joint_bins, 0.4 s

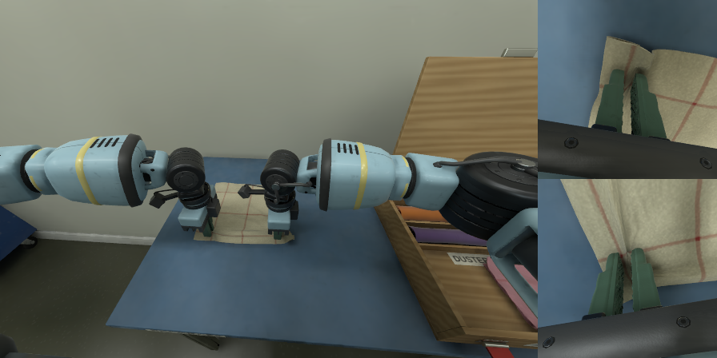R joints 119 11 -99 92 -88 82 -12, 474 6 14, -3 0 -100, 100 3 -3, 10. L joints 126 43 -107 111 92 -78 -23, 465 197 14, -4 0 -100, 100 2 -4, 9. Torso joints 380. Base. Head 5 42. Camera 206 7 449, 74 6 -67, 9 -100 0

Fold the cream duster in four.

129 128 128 129 128 129 129 11 128 129 128 129 128 128 130 9 128 128 128 128 128 128
